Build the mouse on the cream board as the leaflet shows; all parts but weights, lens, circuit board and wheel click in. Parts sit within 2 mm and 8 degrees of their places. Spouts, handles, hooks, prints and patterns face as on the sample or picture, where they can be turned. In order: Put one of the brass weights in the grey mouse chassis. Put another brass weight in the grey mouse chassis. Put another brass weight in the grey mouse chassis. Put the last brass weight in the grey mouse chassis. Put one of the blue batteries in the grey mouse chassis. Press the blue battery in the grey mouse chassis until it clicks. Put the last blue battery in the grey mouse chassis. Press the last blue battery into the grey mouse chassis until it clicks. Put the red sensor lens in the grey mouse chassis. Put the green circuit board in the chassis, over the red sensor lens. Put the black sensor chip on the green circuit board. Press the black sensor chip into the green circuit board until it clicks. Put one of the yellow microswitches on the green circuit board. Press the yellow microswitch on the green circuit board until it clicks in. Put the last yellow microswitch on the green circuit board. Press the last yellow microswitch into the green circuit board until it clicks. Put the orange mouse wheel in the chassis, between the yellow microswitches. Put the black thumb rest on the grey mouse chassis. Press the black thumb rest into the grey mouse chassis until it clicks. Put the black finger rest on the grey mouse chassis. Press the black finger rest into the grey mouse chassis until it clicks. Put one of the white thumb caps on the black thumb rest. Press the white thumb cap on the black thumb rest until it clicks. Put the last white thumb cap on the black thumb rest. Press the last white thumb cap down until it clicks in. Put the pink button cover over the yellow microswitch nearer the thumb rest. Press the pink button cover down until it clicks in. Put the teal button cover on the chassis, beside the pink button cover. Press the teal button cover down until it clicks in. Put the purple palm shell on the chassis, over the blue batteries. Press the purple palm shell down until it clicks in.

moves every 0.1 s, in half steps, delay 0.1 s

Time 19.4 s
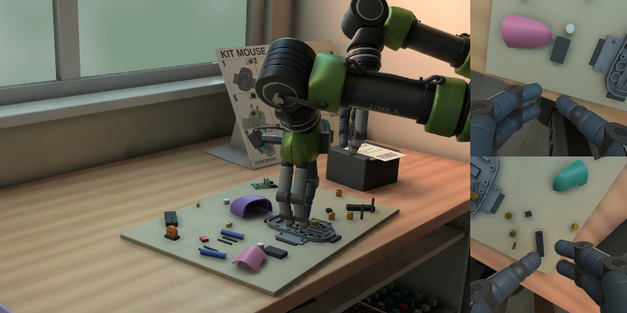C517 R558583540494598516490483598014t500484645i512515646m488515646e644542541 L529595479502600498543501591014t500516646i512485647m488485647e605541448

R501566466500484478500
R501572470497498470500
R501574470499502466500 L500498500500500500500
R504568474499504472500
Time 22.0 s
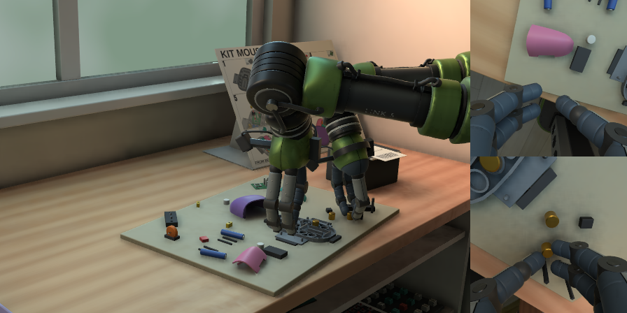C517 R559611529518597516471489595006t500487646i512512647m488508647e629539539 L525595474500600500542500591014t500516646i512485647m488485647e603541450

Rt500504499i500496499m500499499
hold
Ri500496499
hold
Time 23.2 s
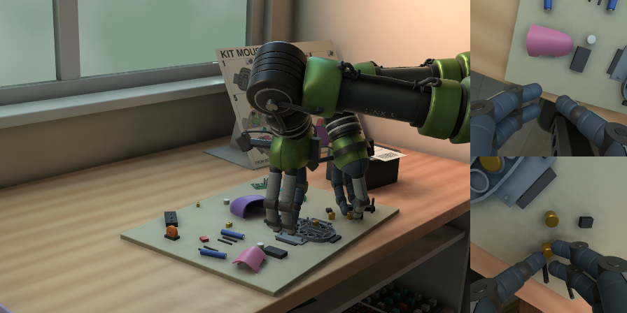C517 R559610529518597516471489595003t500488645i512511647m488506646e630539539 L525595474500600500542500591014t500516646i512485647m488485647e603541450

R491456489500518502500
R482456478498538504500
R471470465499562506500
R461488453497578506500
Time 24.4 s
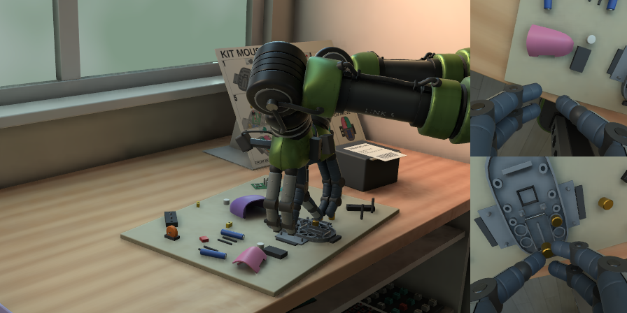C517 R541604507522597491575489565003t500488645i512511647m488506646e628539536 L525595474500600500542500591014t500516646i512485647m488485647e603541450

R486518479
hold
hold
hold
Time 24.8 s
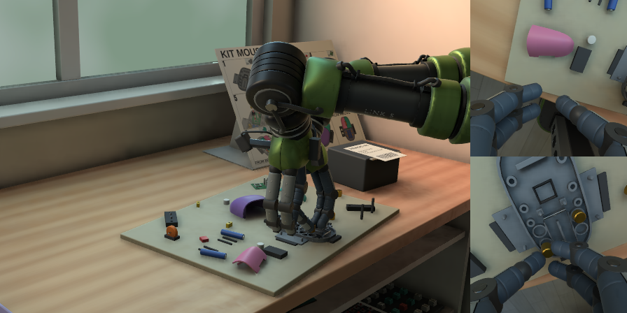C517 R538607503522597489580488559003t500488645i512511647m488506646e624537535 L525595474500600500542500591014t500516646i512485647m488485647e603541450

hold
R502500500
R502502500494498503500
R504504504481498508500
R507506505477498510500
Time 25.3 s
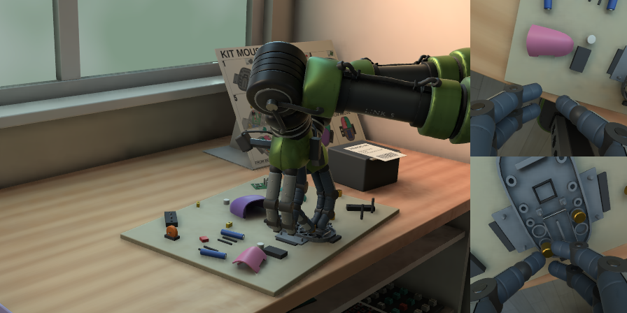C517 R538607503522597488580489559003t500488645i512511647m488506646e624537535 L525595474500600500542500591014t500516646i512485647m488485647e603541450

R505508506483500508500
R502506500500500500500
R499508494521500492500
R497504492529500489500 L502500500
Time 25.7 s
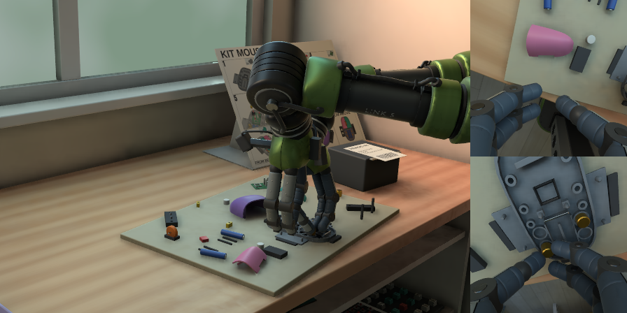C517 R539609504518596479580498560003t500488645i512511647m488506646e627538537 L525595474500600500542500591014t500516646i512485647m488485647e603541450

R499502494521500492500
hold
hold
hold
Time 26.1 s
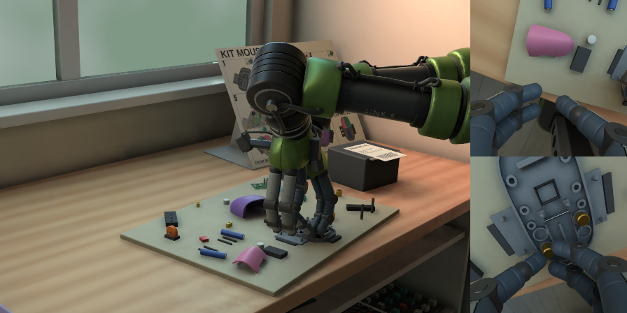C517 R538609503523597492579486560003t500489645i512512647m488506646e623537534 L525595474500600500542500591014t500516646i512485647m488485647e603541450

Rt500501500i500496499
Rt500501500i500499500
Rt500499500i500501500m500501500
Rt500498500i500502500m500503500
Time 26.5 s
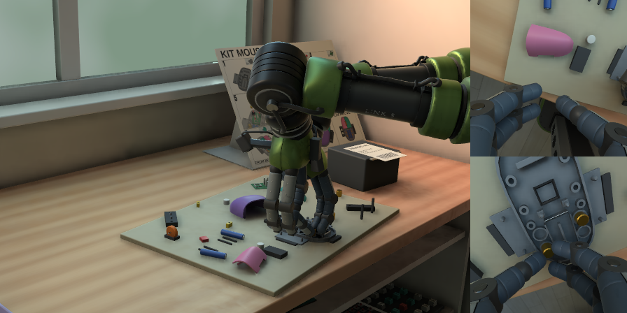C517 R538609503523597492579486559003t500489645i512512647m488506646e623537534 L525595474500600500542500591014t500516646i512485647m488485647e603541450

Rt500497500i500502499
hold
hold
R502500500t500497501i500501500m500501500
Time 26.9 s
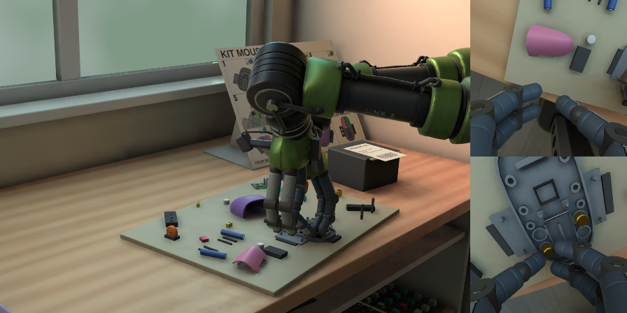C517 R538609503523597492579486559006t500488644i512514647m488509646e623537534 L525595474500600500542500591014t500516646i512485647m488485647e603541450

Rt500496501
hold
Rm500501500
R502494500t500500501i500499500m500503500
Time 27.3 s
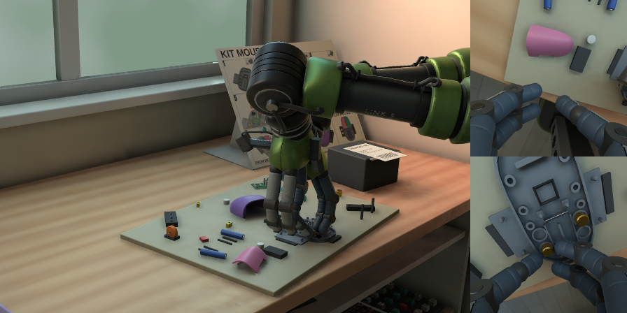C517 R538609503523597492579486559010t500485645i512515647m488510646e623537534 L525595474500600500542500591014t500516646i512485647m488485647e603541450

R502488500t500501500m500503501
R502480502t500501500m500503501
R502476502
R502480502
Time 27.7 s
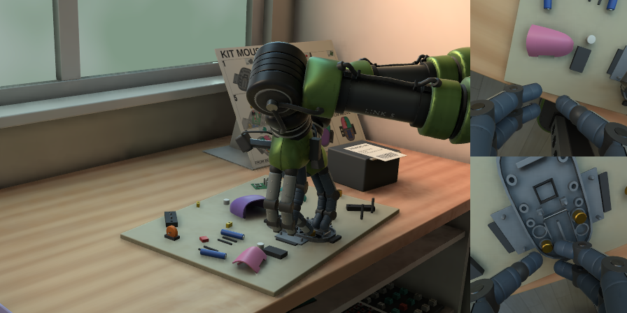C517 R538607503523597492579486560011t500485645i512514647m488513646e623537534 L525595474500600500542500591014t500516646i512485647m488485647e603541450

Rm500501500
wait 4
R504498500
hold
hold
hold
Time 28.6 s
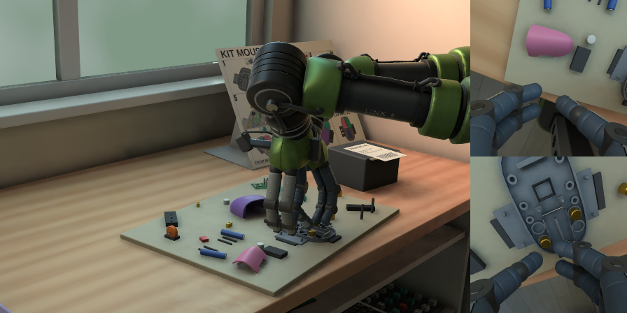C517 R538605503523597492579486559011t500485645i512514647m488513646e624537534 L525595474500600500542500591014t500516646i512485647m488485647e603541450

R512480517500498500500t500498500i500501500m500502500
R519464534500492500500
R529462552500470502500
R536474559498446502500
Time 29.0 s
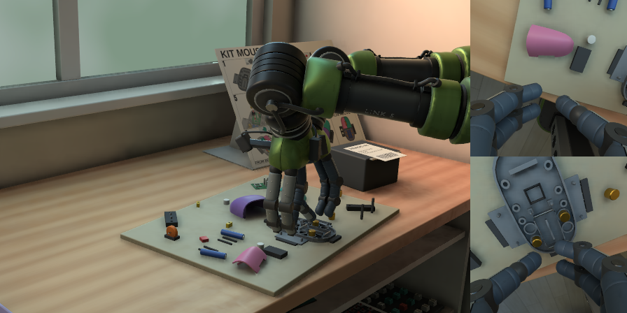C517 R540602507523597492577486562014t500484645i512515647m488515646e625538535 L525595474500600500542500591014t500516646i512485647m488485647e603541450

R536488563498426502500
R536496563496416500500
R534506559496422498500
R531514555498436496500
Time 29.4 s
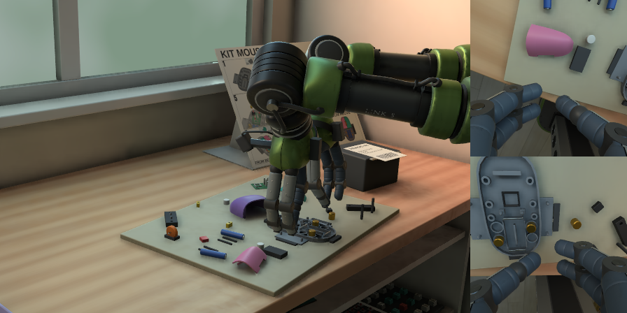C517 R546600518523597501544488589015t500483645i512515647m488515646e627538538 L525595474500600500542500591014t500516646i512485647m488485647e603541450

R527524550500462498500
R522530540500482498500
R517524527
hold
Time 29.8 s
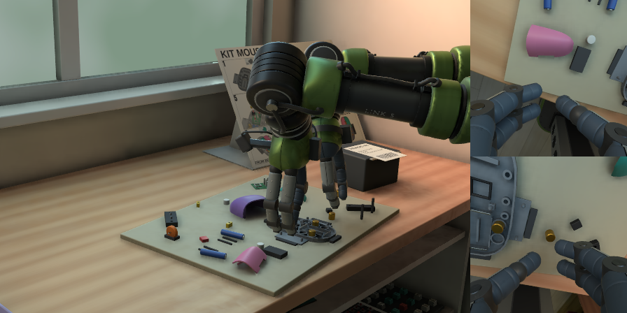C517 R550604526524597506523489597015t500483645i512515647m488515646e627538540 L525595474500600500542500591014t500516646i512485647m488485647e603541450

hold
hold
hold
R500514500
R500526500500500502500
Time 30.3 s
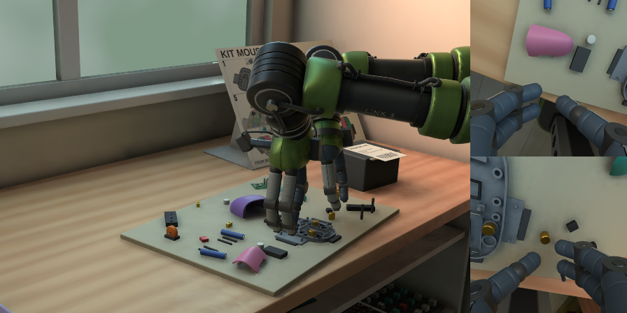C517 R551605527524597506523489597015t500483645i512515647m488515646e627538540 L525595474500600500542500591014t500516646i512485647m488485647e603541450

R500530500
R500522500
R500512500
hold
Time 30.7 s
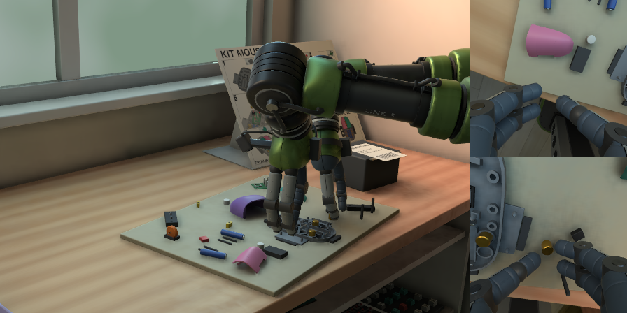C517 R551610527523597506523489597015t500483645i512515647m488515646e627538540 L525595474500600500542500591014t500516646i512485647m488485647e603541450

hold
hold
Rt500504500i500495500m500496500 L490486503501512508500
Rt500505500m500495500 L480478506502526520500
Ri500494500 L480478506500548538500
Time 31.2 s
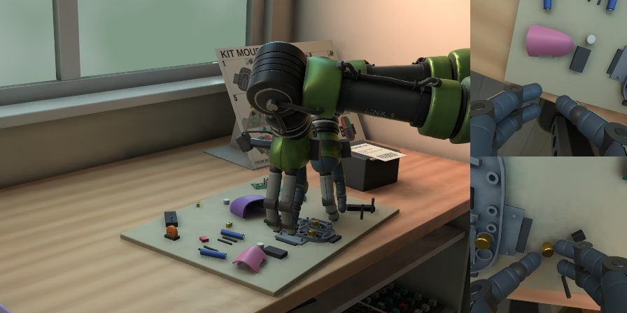C517 R550610527523597506523489597014t500484645i512514647m488515646e626538540 L524595474499600500543500590014t500516646i512485647m488485647e603541450

Rt500505500i500494500m500495500 L490490503497566553500
Rt500499500i500499499m500495500 L496496502491582555500
Rt500499500m500495500 L496498502482592548500
Rm500495500 L492498503472598541500
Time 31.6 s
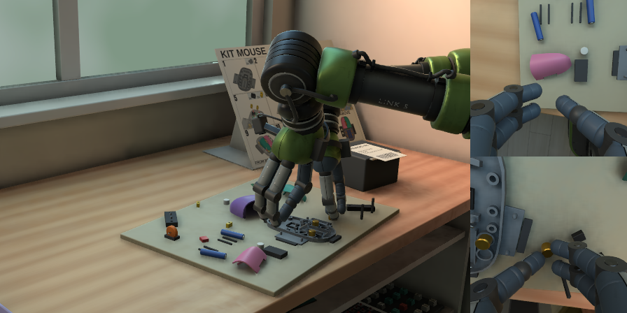C517 R550610527523597506523489597005t500488646i512511648m488509647e626538540 L521592475473596503570517570014t500516646i512485647m488485647e609540448

Rt500505498i500496499m500499499 L490500503463600534500
L490500503458600528500
L490500503454598522500
R502492500t500503499i500495499 L490498503452596519500
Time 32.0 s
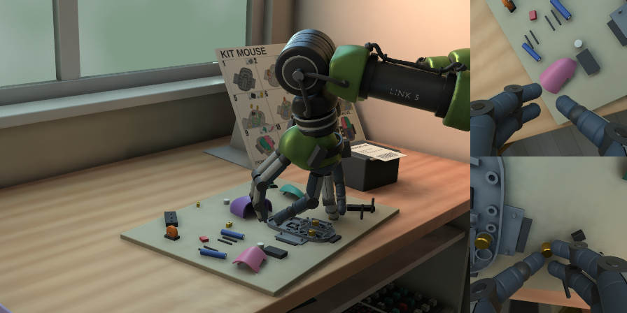C517 R550610527523597506523489597003t500488645i512511647m488506646e626538540 L518592475456589507589543514014t500516646i512485647m488485647e610540445

R504482500 L490498503449596515500
R502462500 L490498503447596509500
R499446494500502500500 L488498503446596505500
R481442472500512500500 L486498503448596499500
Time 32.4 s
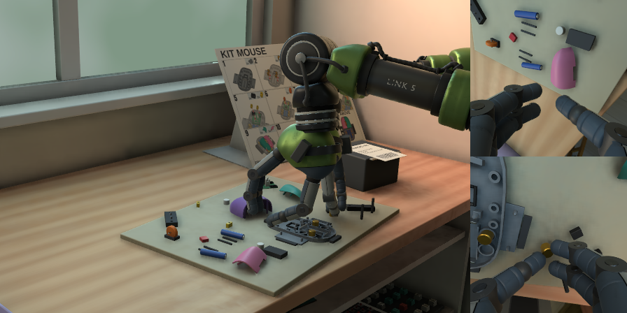C517 R551608527523597506523489597003t500488645i512511648m488506646e627538540 L516592476451587508574546450014t500516646i512485647m488485647e608540442

R463450445500526500500 L486498503449598493500
R442468421500538500500 L486498503450598483500
R435486412500542500500 L486498503454598476500
R440506417500540500500 L486496503459598470500
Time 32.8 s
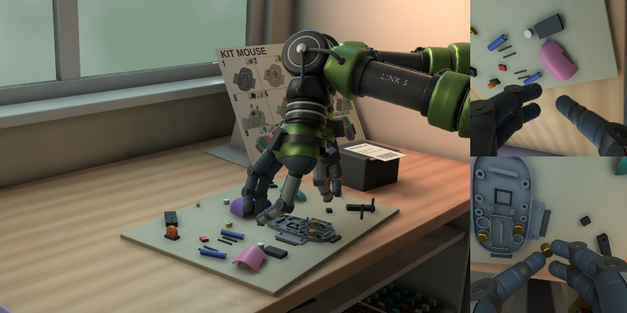C517 R545599520524597503535489593003t500488645i512511648m488507646e624537538 L514592476460591507531521407014t500516646i512485647m488485647e603541442

R451522430498534500500 L486498503465598465500
R472538456 L486498503472596460500
R488546481498510502500 L486500503478588458500
R500536496 L480508504485568467500
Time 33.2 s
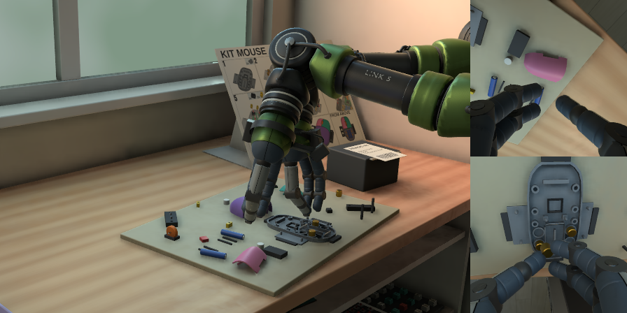C517 R535602507525597498553488584003t500488645i512511648m488507646e616534535 L511592477483598504474499403014t500516646i512485647m488485647e598542445

L474518504492546479500
L482518504497524490500
hold
hold
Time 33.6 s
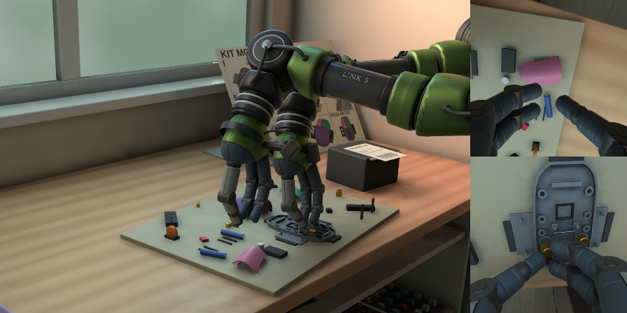C517 R535607506524597497554489583003t500488645i512511648m488507646e615534534 L507595478500600500444500417014t500516646i512485647m488485647e592542449

L502498500
hold
R502500500
R502504502500500504500
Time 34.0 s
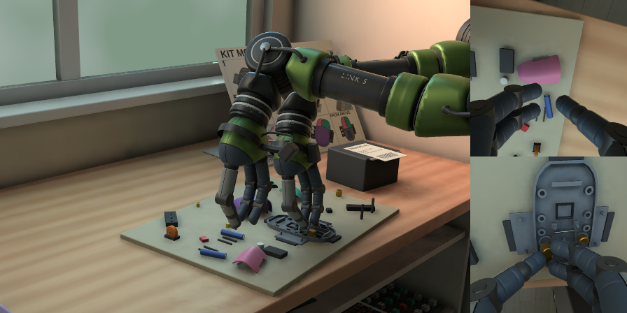C517 R535607506524597497554489583003t500488645i512511648m488507646e616534534 L507595478500600500443500418014t500516646i512485647m488485647e592542449

R502506502501500508500
R504508502
R504508502
R504508502
